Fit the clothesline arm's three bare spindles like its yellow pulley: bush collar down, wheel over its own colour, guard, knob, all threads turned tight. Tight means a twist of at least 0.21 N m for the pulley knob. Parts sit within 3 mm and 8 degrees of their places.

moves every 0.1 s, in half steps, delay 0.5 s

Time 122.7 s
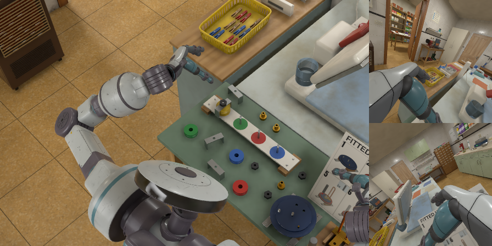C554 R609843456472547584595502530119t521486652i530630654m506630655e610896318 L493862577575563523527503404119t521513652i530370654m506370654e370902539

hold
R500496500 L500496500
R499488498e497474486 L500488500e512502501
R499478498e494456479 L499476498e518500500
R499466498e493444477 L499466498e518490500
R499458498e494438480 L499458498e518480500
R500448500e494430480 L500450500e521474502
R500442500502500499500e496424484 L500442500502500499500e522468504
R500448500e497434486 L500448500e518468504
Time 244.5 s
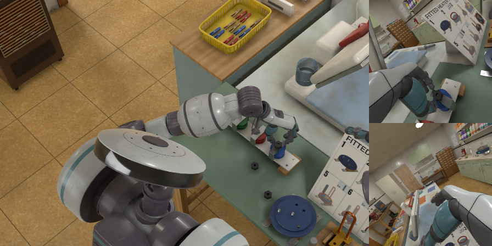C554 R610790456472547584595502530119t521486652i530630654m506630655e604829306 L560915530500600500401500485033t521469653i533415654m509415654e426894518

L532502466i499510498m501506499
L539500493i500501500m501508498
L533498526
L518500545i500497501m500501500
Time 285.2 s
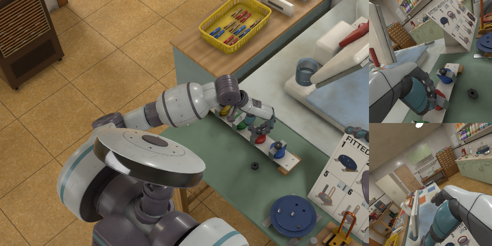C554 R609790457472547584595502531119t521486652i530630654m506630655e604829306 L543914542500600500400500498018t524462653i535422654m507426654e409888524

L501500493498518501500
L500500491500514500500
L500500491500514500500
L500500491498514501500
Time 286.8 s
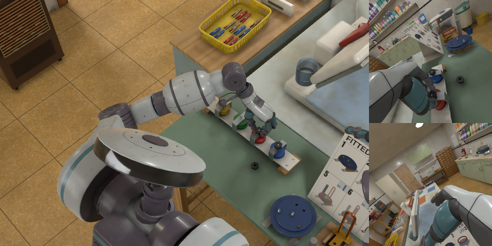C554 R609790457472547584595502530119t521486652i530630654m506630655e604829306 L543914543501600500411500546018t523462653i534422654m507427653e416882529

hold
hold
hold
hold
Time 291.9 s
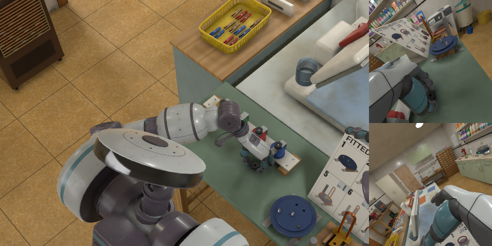C554 R609790457472547584595502531119t521486652i530630654m506630655e604829306 L539932513500600500409500540025t521466653i534422655m509421655e406894518

Lt501487497i499506498m500502498
Lt501488497i499506498m500504498
Lt501488497
Li499507498
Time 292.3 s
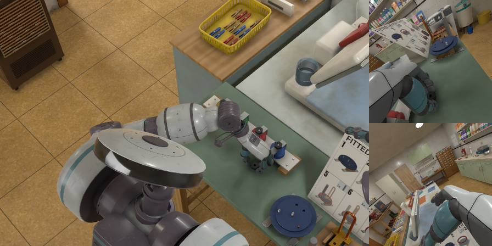C554 R609790456472547584595502531119t521486652i530630654m506630655e604829306 L539932513500600500409500540023t521467654i534424655m509424655e406894518

L500498500
L500482500501498502500
L500464504
L495448516500494500500
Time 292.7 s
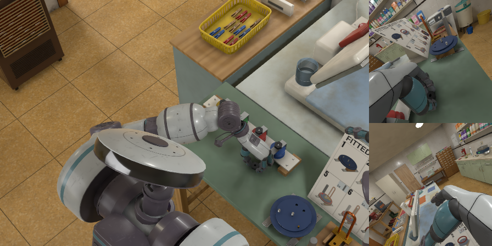C554 R609790457472547584595502531119t521486652i530630654m506630655e604829306 L539932513500600500409500540021t521465653i534424655m509423655e406894518

L491440531500488500500
L485438555500478500500
L481444573500470500500
L478448583500468500500
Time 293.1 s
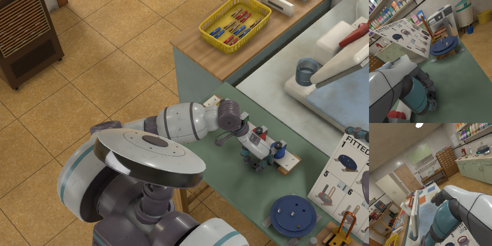C554 R609790457472547584595502531119t521486652i530630654m506630655e604829306 L539928513499600500408499540021t521465653i534424655m509423655e406892519

L479452585500466500500
L477464591500466500500
L477476591500468500500t502488497i498507498m499506497
L478486583500472500500
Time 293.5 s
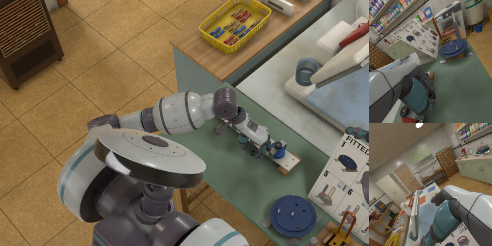C554 R609790456472547584595502531119t521486652i530630654m506630655e604829306 L536916524499600500403499525021t521465653i534424655m509423655e403888523

L482494574500474500500t503487497
L485500562500478500500t503485496i499508498m500506498
L487500549500484500500t502487497m500505498
L492508529503490501500t502486496
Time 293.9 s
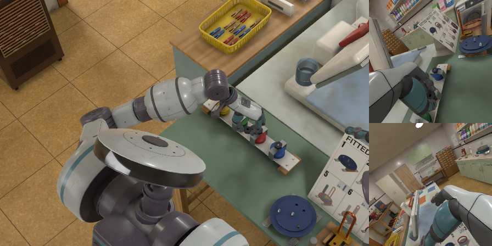C554 R609790456472547584595502531119t521486652i530630654m506630655e604829306 L531908543499600499400499501021t521465653i534424655m509423655e398883526

L496514513m500506498
L499512503500498500500
L501504502
hold
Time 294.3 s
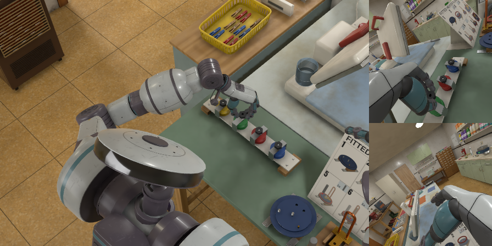C554 R609790457472547584595502531119t521486652i530630654m506630655e604829306 L527907557500600498401500485020t522464653i534424655m509423654e396881526

hold
hold
hold
hold
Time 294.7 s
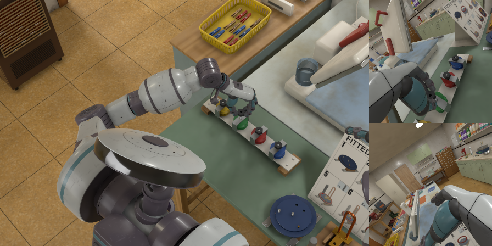C554 R609790456472547584595502531119t521486652i530630654m506630655e604829306 L527909559500600499402499482020t522464653i534424655m509423654e396881526

L502498499
hold
hold
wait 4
L498502501
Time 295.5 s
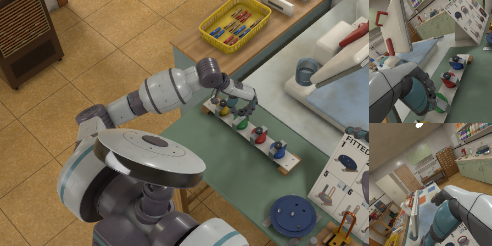C554 R609790457472547584595502531119t521486652i530630654m506630655e604829306 L527908559500600499402500482020t522464653i534424655m509423654e396881526

L496504500500500496500
L496506500
L496508500
L500510500499500498500
L500512500
L500512500
L500512500
L500512500
